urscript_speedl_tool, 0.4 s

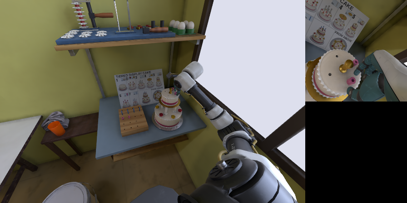R 151 418 588, -1 100 4, -12 -5 99, 17, tips 15 25 124, 15 69 125, 6 44 71, -10 41 63, -22 39 56. Base. Head -32 40. Camera 699, 0 65 76, 100 0 0

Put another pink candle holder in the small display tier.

speedl(in_tool([0.075, 0.010, -0.101, 0.01, 0.00, -0.10]), a=5)
rq_move(212)
set_thumb([0.000, 0.000, 0.000])
set_index([0.000, 0.000, 0.000])
set_middle([0.000, 0.000, 0.002])
set_ring([0.000, 0.000, 0.005])
set_little([0.001, 0.000, 0.006])
set_base([0.000, 0.000, 0.000])
set_head([0.00, 0.00])
